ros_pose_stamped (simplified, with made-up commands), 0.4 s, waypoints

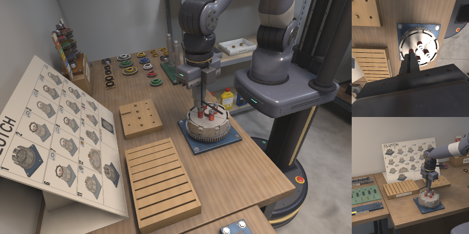R 445 183 1004, 1 1 -100, -95 -32 -1, 4. Base. Camera 635 631 1344, -20 -75 -63, -95 31 -8
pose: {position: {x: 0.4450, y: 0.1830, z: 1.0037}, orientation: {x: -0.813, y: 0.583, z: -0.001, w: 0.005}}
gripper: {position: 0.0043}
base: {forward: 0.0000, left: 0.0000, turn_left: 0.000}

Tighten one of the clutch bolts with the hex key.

pose: {position: {x: 0.4419, y: 0.1819, z: 1.0012}, orientation: {x: -0.447, y: 0.894, z: 0.003, w: 0.005}}
gripper: {position: 0.0003}
base: {forward: 0.0000, left: -0.0001, turn_left: 0.000}
